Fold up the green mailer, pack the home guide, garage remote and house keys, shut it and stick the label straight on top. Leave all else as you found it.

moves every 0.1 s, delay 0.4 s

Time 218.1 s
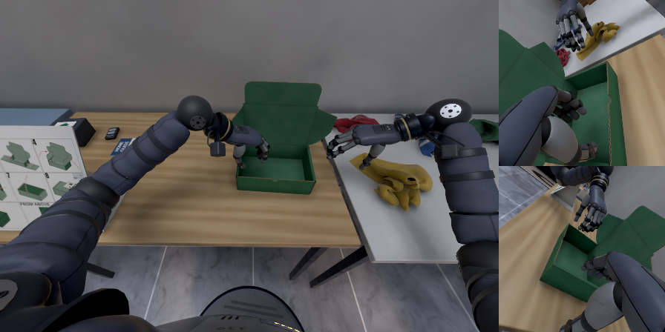C549 R576597343473596505405473518091t515494625i521600626m504600625r487600622l473598606e615593271 L505599342510599504407511464045t515483625i521423625m504423625r487422622l473420609e410590307 E508549

R497495549501516501500 L536521518500490501500
R489495549501516500500 L524527517499496504500
R480497544501513500500 L513531515497501506500
R465500531 L508533515495503507500
R453503519 L508532513496503506500
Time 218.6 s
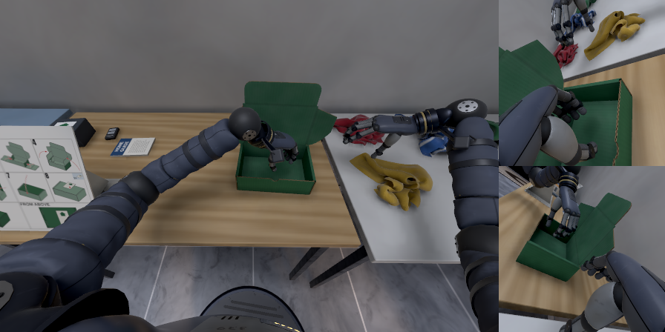C549 R589596359465593512412463531091t515494625i521600626m504600625r487600622l473598606e614588277 L529606347508600504415509448045t515483625i521423625m504423625r487422622l473420609e432593314 E508549

R449505513500500500500 L505525508498502504500
R457505507500499500500 L501519502
R483502492500498500500 L499516499
R509500480501497500500 L499515499
R524501476501496500500 L499514499
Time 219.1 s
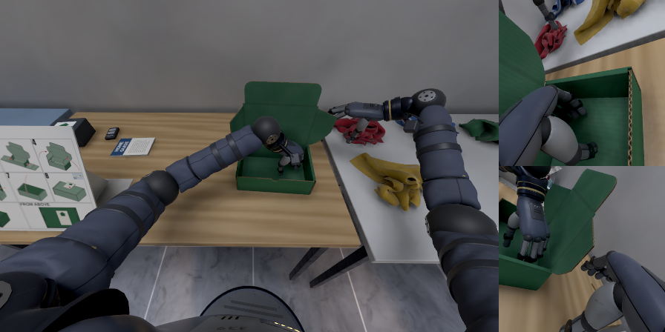C549 R573596376467593517418463543091t515494625i521600626m504600625r487600622l473598606e605586287 L535622355497600498414497449045t515483625i521423625m504423625r487422622l473420609e444594315 E508549

R523503478500494500500 Lm500499501
R515504480499490501500 L498514500
R505504480499485501500i500499499 Lm500498501
R494505481499483500500 Li501497501m500497501
R484504483500483500500
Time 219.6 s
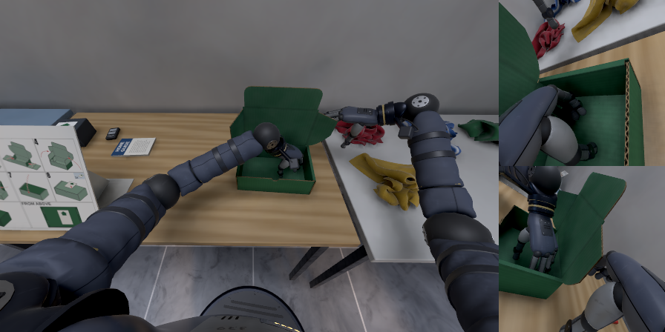C549 R572597370466593516415463538091t515494625i521600626m504600625r487600622l473598606e605591285 L536625356499600499414499449045t515484625i521424625m504424625r487422622l473420609e444596314 E508549

R477504483500485500500
R473503483499488500500 Li500496502m500496502
R470500485499493500500i504503500 Lt500498500
R473498490i501501501m501502500 Lm500495502
R484499496500499500500m501503500 Lt500499499i501495501
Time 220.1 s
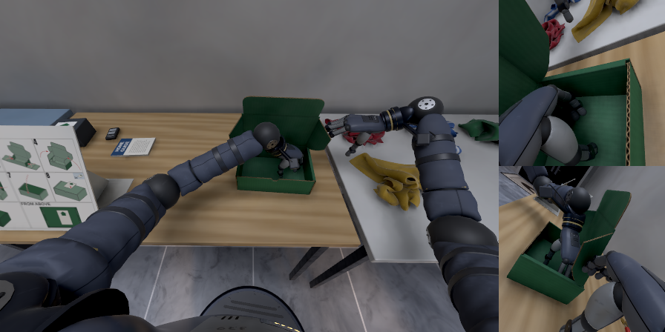C549 R570598359463593507409462515089t515494625i518598625m504600625r487600622l473598606e606591284 L536625356499600499414499449045t515484625i521425625m504425625r487422622l473420609e444596314 E508549

R501499498m500501500r500503499 L497510499
R524493493500501501500l499503498 L494497498498501503500t500501500i501494501
R542486486500502502500r500503499 L487487497498503503500m499496501
R550482482500502503500 L476486494499507502500i500499500
R542481481501504504500t500494498i500506498m500506500r500506500l499506497 L465492490500510501500i500503499m500502499
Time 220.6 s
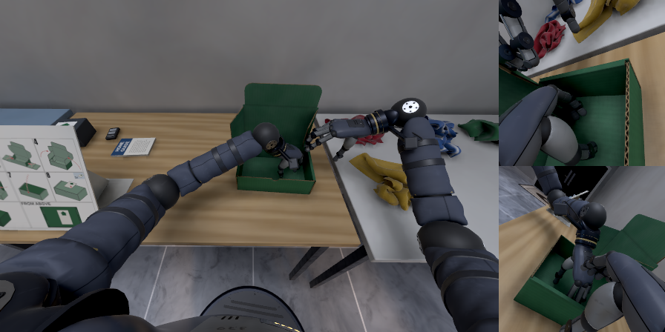C549 R559598353463593503408462507091t515494625i522600626m504600625r487599622l473597606e604595283 L536625356500600500414500449043t515483624i521424626m504424625r487422622l473420609e444596314 E508549

R519479487502508507500e516500480 L460499489500511501500m500503499
R498477493503512510500l499506497 L460500490500511500500
R489477496504514512500t500498500l500503498 L461500489499511500500i500501500
R488477495505514512500 L466502490499510500500m500501500
R488477495505514513500 L480508495
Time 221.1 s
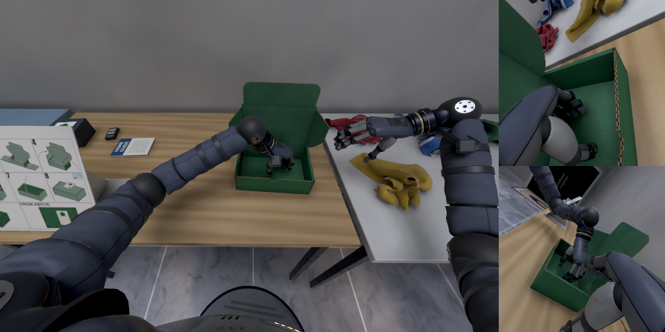C549 R578589344458590507411457512096t515491624i521602625m504603625r487604621l472600605e612593275 L524621352497600499409497459048t515484624i521421626m504420626r487422622l473420609e435595314 E508549

R488478495505514513500 L494515499
R487479497505514513500 L500517500
R484479500505514512500 L501515500
R479480504505515511500 L499513499
R473483511505516509500 Li500498500
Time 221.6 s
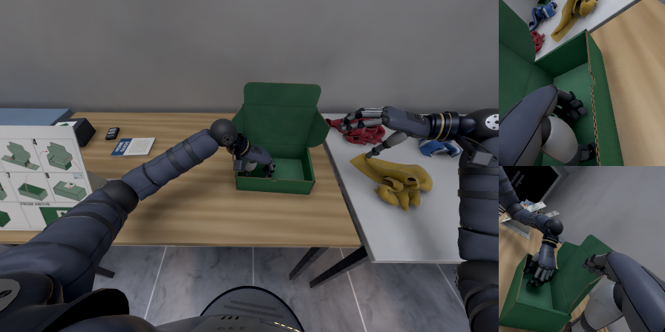C549 R572576342443578526428437528096t515488623i521606624m504606625r487606621l473602604e615600264 L508623348497600499404497473046t515484624i521423626m504423626r487422622l473420609e419596308 E508549

R466486520505516508500 Li500497500m501498500
R459488526505516506500 Lm501497501
R455489530505517505500e470512521 Lm501497501
R454489531506517505500e458514527 Li499496501
R453489532506517505500e446515529 Lm500497501
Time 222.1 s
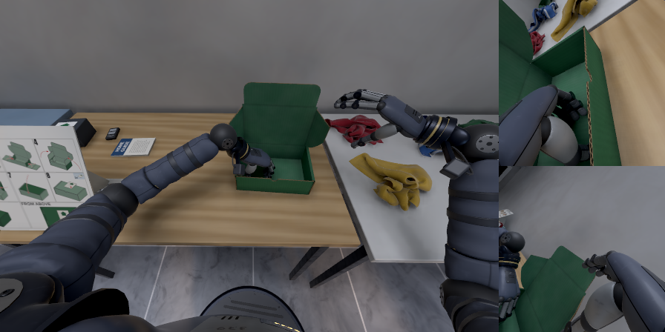C549 R561565346440563549451422539096t515488623i521606624m504606625r487606621l473602604e610609259 L509625348499600500404499473044t515484624i521425625m504425625r487422622l473420609e419597307 E508549

R459490528505516504500
R476495517 Lm500497501
Li500495502
R501502503500501500500 Lm500497501
R501502502 Lm500497502
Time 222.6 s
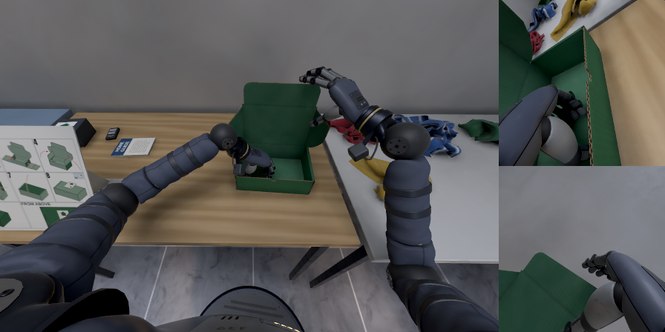C549 R537558361452551571472414543096t515488623i521606624m504606625r487606621l473602604e592615270 L509625348499600500404499473044t515484624i521425625m504424625r487422622l473420609e419597308 E508549

L498512500499500503500i500494501
Li501493501
hold
R502502503 Li501493501m500499501
R501502504
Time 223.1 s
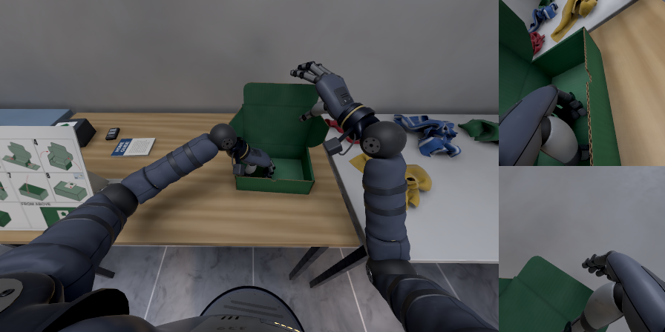C549 R534557364456549575475413543096t515488623i521606624m504606625r487606621l473602604e582617273 L509625348500600500404500473045t515483624i520425626m504422625r487422622l473420609e419597307 E508549

Li501492501
Lm500500501
Lm499500501
Li501491500
R501510507
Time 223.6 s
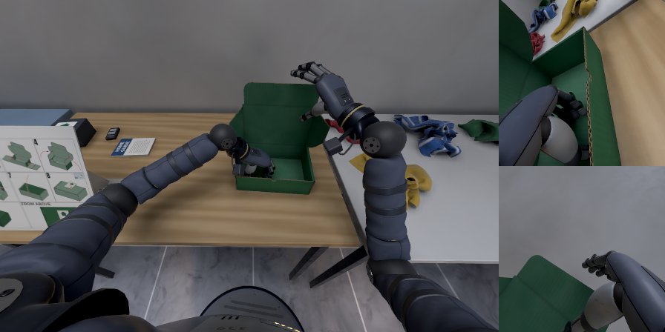C549 R534558364456550575475413543096t515488623i521606624m504606625r487606621l473602604e582617273 L509625348500600500404500473045t515483624i521425626m504422626r487422622l473420609e419597307 E508549

R501521513 Lm499501500
R501525510
R501519499
R500513488 Lm499501501
R499510482
R498510481i499494502 Li500494501m499502501
R498511481i499493503 L499512501
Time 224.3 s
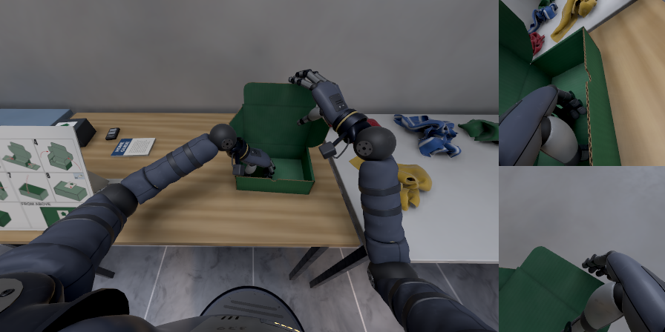C549 R534564367456550575475413543096t515488623i521606624m504606625r487606621l473602604e583619271 L509625348499600500404500474047t515484624i521422625m504422625r487422622l473420609e418597307 E508549

R498513481i499491503l499503498 Lm500502501
R498515482i499490504l499503498 Lm500502501
R498518484i499489504m501497501l499503498
R499521485i499487504l498503498e497509476
R499525488i499486505m501496501 Li501494500
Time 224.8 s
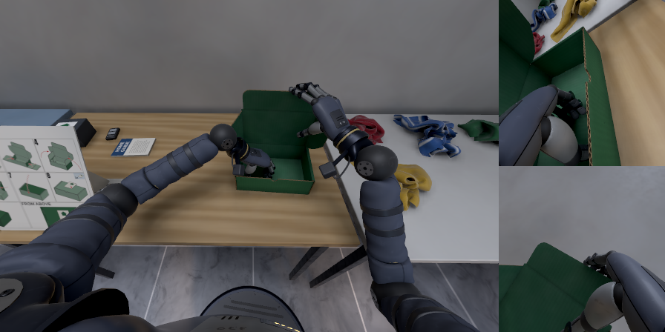C549 R533567357456548576475412541096t515488623i521611622m504608625r487606621l473603603e583623262 L509625348499600500404499474046t515484624i521422625m504422625r487422622l473420609e419598308 E508549

R499528493i499485505m501495501 Lm500503500
R500531500i498484505m501494501
R500530506i498485504m501493501 Li501495501
R500527511l500502499
R501525514i498494501m501494501l500501499 Li500495501
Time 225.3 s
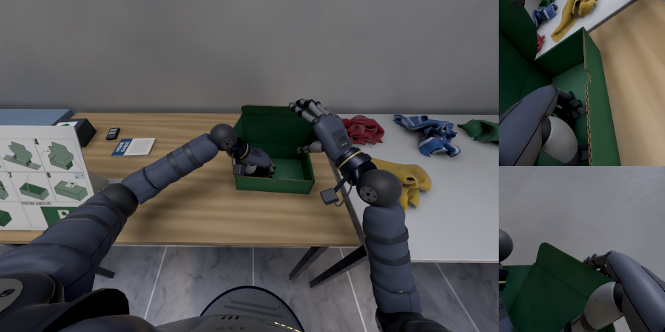C548 R533573347456547576476412540096t515488623i522612622m504609625r487606621l472605602e583628250 L509625348499600500404500474047t515484624i521422625m504422625r487422622l473420609e419598308 E508549

R501518512
R501510507 Li500496501
R501504504i498500500r500500501
hold
R503496493496497498500
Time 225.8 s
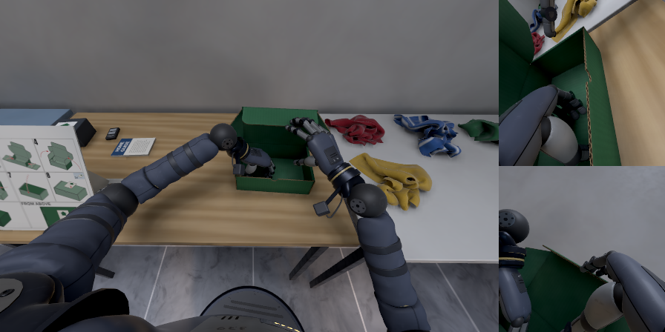C549 R532585348456548575475413542096t515488623i521597626m504606625r487607621l472604602e586628242 L509625348499600500404500474046t515484624i521422625m504423625r487422622l473420609e419597308 E508549

R506488478493493496500m500496501 Lm501501500
R508482468492490495500i500501500r500499500
R509482466491489495500i501505499m499497500e538480500
R515487478491488493500i502508498m499498500e544472505 Li499497500
R525493495491488490500i502508498m499503499e549462512 Lm500499500
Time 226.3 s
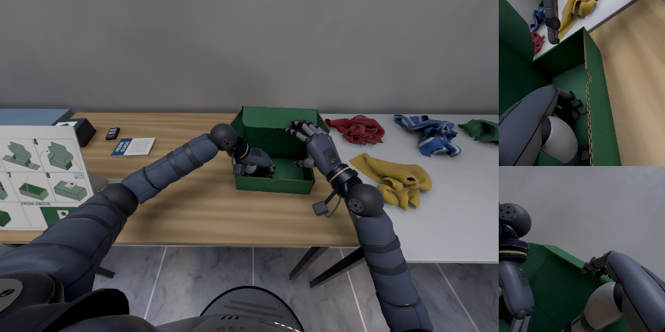C549 R533586347455551574474414543096t515488623i519596627m505606625r488608622l472604602e588627242 L509625348500600500404500474046t515484624i521422626m504424625r487422622l473420609e419597307 E508549

R533496507490487489500e546458515
R535497510490487489500
R533497510491487490500i500501500m500502500 L498504501
R532497509491487490500 L498493500t500499500
R533497508490487489500 L499483501i500499501m499499501
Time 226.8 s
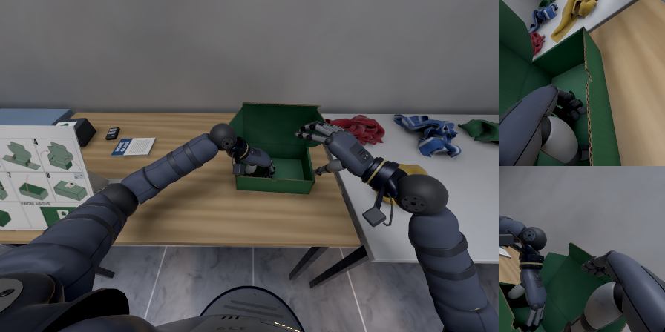C549 R540579333450567555454425548096t515488623i521603625m504603626r488607622l472604602e610614244 L509625348500600500404500474046t515484624i521422625m505424625r487422622l473420609e419597308 E508549

R532496506491488489500t500501501i500498501m500498500r500499500l500499501 L501474501i500502500
R528499491492492490500t500509501i500490501m500490500r500490500l501493504 L499465497500500500500i500503500m499500500
R524503472494497491500t500513501i500488501m500488500r500488500l501491505 L494456493501500498500m500500499
R522506460495500492500t500514501i500488500m500488500r500489500 L484456491501500498500i500502500
R521506456495501492500i500490500m500488500r500489500l500494503 L474462490500500498500
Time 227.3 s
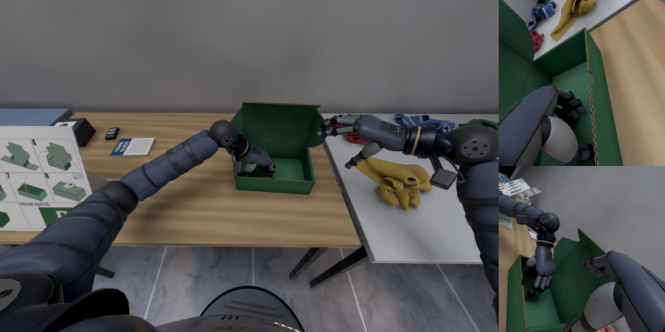C549 R558578336455584531429446545096t515488623i521605625m504606625r488607622l472604602e622597253 L508622347497600499404497473047t515484624i521419626m504423625r487422622l473420609e419596308 E508549

R520507457495502492500i500490500m500488500r500489500l500490503 L462474493
R520507458495502492500t500502498i500490500m500488500r500489500l500489502 L454484495
R520507458494501492500t500509500i500491500m500490500r500489500l500489501e506491460 L450489495
R520507457494501491500t500511500i500496500m500495500r500495500l500495500e498504468 L450490495500500500500
R520508457495501491500t500501500m500499500r500496500l500496500e492513473 L456490488
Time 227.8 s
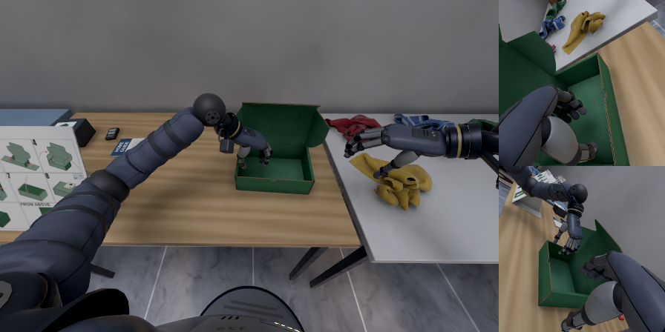C549 R572580322468593518419463546071t515504626i521589626m504592625r488593622l473595607e631587243 L502602344500600500404500473046t515483624i521423626m504423625r487422622l473420609e414588311 E508549

R521508458495501492500t500505499i500495499m500497499 L465488479500500498500
R521507458494501492500t500503500i500499500m500499500l500498500 L471487473501500497500
R521507458494502492500i500499500 L472487471501499497500
R515505470496501494500t500503500i500499500m500499500 L471487471500499497500e465479463
R507503487498501497500i500501500m501500500 L471487472
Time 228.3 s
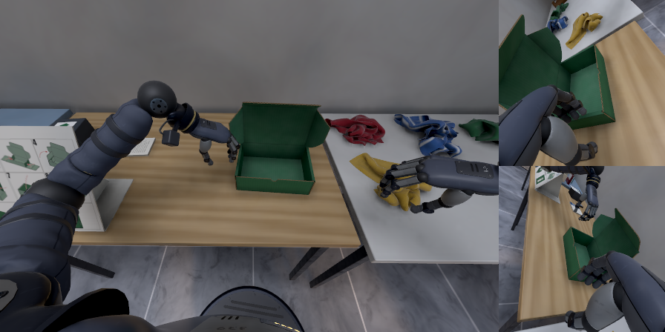C549 R584584299483598511416480550051t515512625i521579626m504579625r488579622l473582609e633586223 L478594340501600500404501473045t515483624i521423626m504423625r487422622l473420609e394583300 E508549

Ri500501500 L479491480500500499500
L491496492500500499500
L499500499
Rm499500500
R500500500
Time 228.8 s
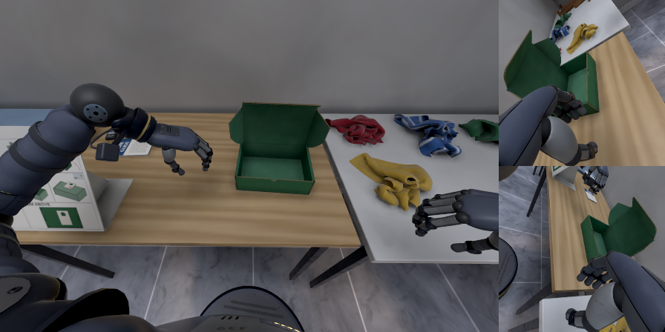C549 R593586283494600504415492553045t515516624i521576625m504577625r488578622l473580609e627594215 L462587325506600502404506472045t515483624i521423626m504423625r487422622l473420609e376574281 E508549

hold
R499500499
R499499498 L500499499
R499498498 L500498498
L500499498
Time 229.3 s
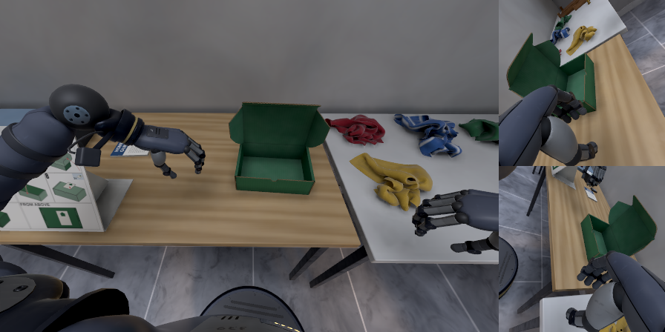C549 R593587282494600504416493553045t515517624i521577626m504577625r488578622l473580609e627594214 L460586323507600502404507472045t515483624i521423626m504423625r487422622l473420609e373571277 E508549

hold
hold
hold
B499500502
B497500509
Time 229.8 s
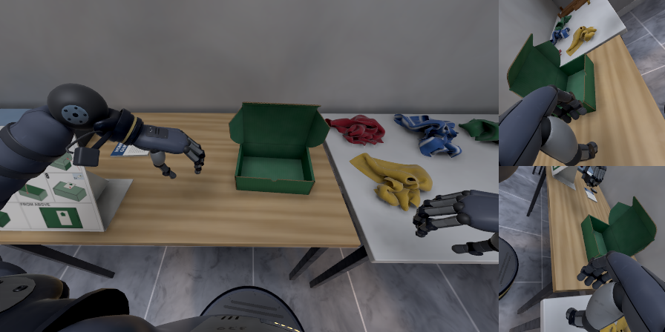C549 R592586282494600504416493553045t515517624i521577626m504577625r488578622l473580609e627594214 L460586322507600502404507472045t515483624i521423626m504423625r487422622l473420609e373571277 E508549

B494500518
B491500529
B488500539
R499500500 L499500499 B485499548
R499500500500499500500 B482499556
B480499562
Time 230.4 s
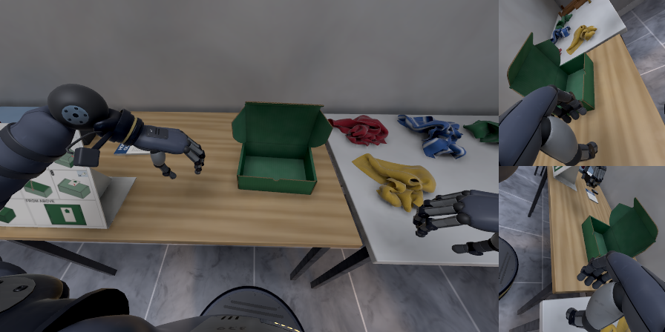C549 R592586282494600504416493553045t515517624i521577626m504577625r488578622l473580609e627594214 L460586322507600502404507472045t515483624i521423626m504423625r487422622l473420609e373571277 E508549

L499499499 B478499568
R500500500 B476498575
B475498581
R499500500 B474498583
B473497584
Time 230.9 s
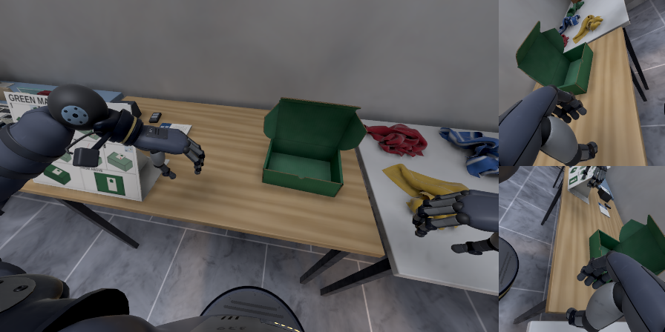C549 R592586282494600504415493552045t515517624i521577626m504577625r488578622l473580609e627593214 L460586322507600502404507472045t515483624i521423626m504423625r487422622l473420609e373571277 E508549

B472497586
B472497585
B473497582
B474497580
B475498575
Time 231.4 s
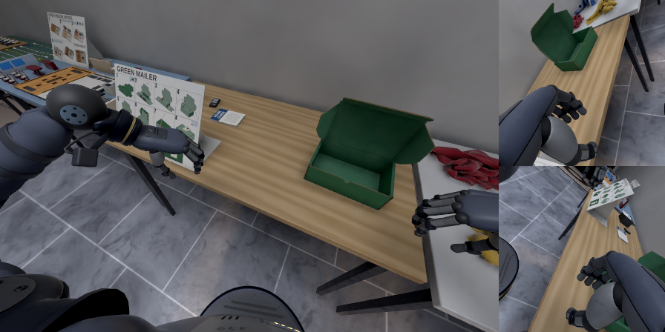C549 R592586282494600504415493552045t515517624i521577626m504577625r488578622l473580609e628593214 L460586322507600502404507472045t515483624i521423626m504423625r487422622l473420609e373571276 E508549

B477498569
B479498564
R501500500 B480498559
B483498550
L501500500 B486499542
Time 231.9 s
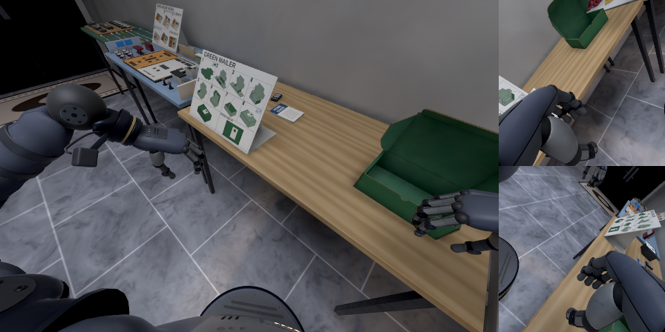C549 R592586282494600504415493552045t515517624i521577626m504577625r488578622l473580609e628593214 L460586322507600502404507472045t515483624i521423626m504423625r487422622l473420609e373571276 E508549

B489499533
R501501500 B491499525
B495499516
R501500499 L501500501 B498499508
B500499508
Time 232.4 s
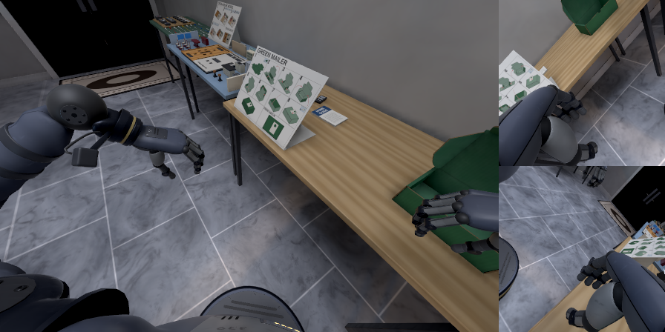C549 R592586282494600504415493552045t515517624i521577626m504577625r488578622l473580609e628593215 L460586322507600502404507472045t515483624i521423626m504423625r487422622l473420609e373571277 E508549

B500499516
B500499529
R498499500 L498500499 B500499541
B500499551
R499500501 B500499559
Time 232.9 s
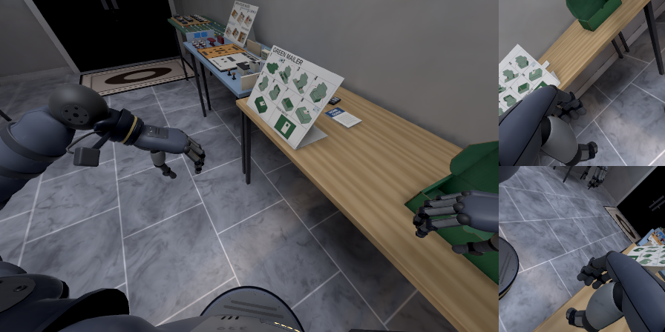C549 R592586282494600504415493552045t515517624i521577626m504577625r488578622l473580609e627594214 L460586323507600502404507472045t515483624i521423626m504423625r487422622l473420609e373571277 E508549

L500500499 B500499566
B500499572
B500499576
L499500500 B501499579
R500500501 B501499580
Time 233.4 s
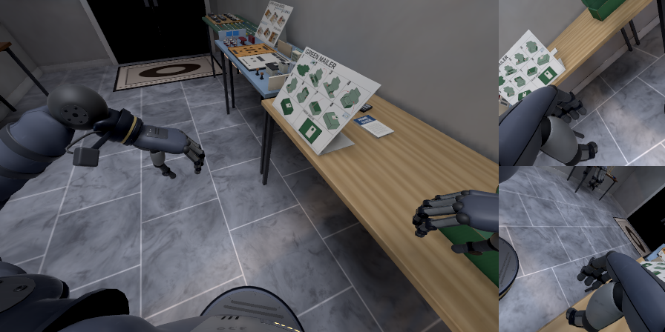C549 R592586282494600504415493552045t515517624i521577626m504577625r488578622l473580609e627593214 L460586322507600502404507472045t515483624i521423626m504423625r487422622l473420609e373571277 E508549

B501499580
R500500500 B500499577
B501499571
B501499565
B501499558
